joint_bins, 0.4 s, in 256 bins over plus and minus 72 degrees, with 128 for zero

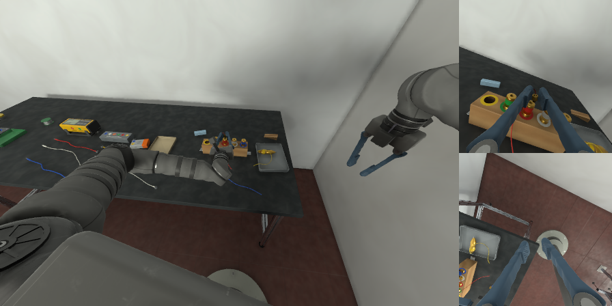R joints 91 52 -78 103 138 -127 -39, 519 -281 245, 0 0 -100, -72 -70 0, 28. L joints 61 41 -97 106 5 -102 -29, 665 230 133, 97 25 -7, 26 -95 20, 12. Camera 97 24 628, 66 21 -72, 30 -95 0

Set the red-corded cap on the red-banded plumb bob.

128 128 128 128 128 128 128 58 129 126 124 123 125 128 123 0
